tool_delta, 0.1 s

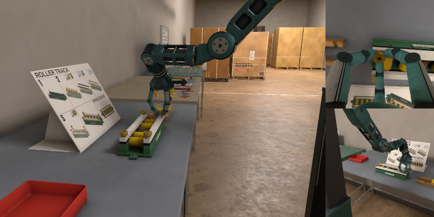R -3 268 1079, 0 100 -1, -56 -1 -83, 21, tips 0 -19 151, 16 9 152, -16 9 151. Base. Camera 349, 0 23 97, 100 0 0

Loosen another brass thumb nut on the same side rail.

R501499500501499443485t500513494i483490490m516490491 B500500500
